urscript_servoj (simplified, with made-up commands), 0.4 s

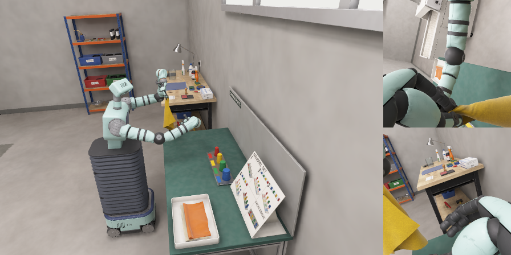R joints 75 28 -20 50 152 -120 41, 548 -60 246, -76 46 -46, 52 85 -1, 36, tips 13 16 104, 18 64 105, 3 64 105. L joints 93 33 -12 95 146 -136 17, 445 47 433, 37 -13 -92, 32 95 0, 0, tips 13 -32 105, 18 -42 105, 3 -42 106. Torso joints 224. Base. Camera 452 -1915 1131, 8 89 -45, 99 -12 -4
right: servoj([1.3031, 0.4814, -0.3557, 0.8802, 2.6594, -2.0892, 0.7147])
right: rq_move(142)
right: set_thumb([0.013, 0.016, 0.104])
right: set_index([0.018, 0.064, 0.105])
right: set_middle([0.003, 0.064, 0.105])
left: servoj([1.6189, 0.5772, -0.2099, 1.6583, 2.5456, -2.3798, 0.3030])
left: rq_move(255)
left: set_thumb([0.013, -0.032, 0.105])
left: set_index([0.018, -0.042, 0.105])
left: set_middle([0.003, -0.042, 0.106])
set_torso([0.224])
set_base([0.000, 0.000, 0.0000])

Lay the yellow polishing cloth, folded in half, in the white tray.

right: servoj([1.3487, 0.4408, -0.3514, 0.7926, 2.7051, -2.1734, 0.7252])
right: rq_move(141)
right: set_thumb([0.013, 0.015, 0.104])
right: set_index([0.018, 0.064, 0.106])
left: servoj([1.6253, 0.5834, -0.2253, 1.6261, 2.6217, -2.3655, 0.1983])
left: set_thumb([0.013, -0.045, 0.101])
left: set_index([0.017, -0.034, 0.102])
left: set_middle([0.004, -0.037, 0.104])
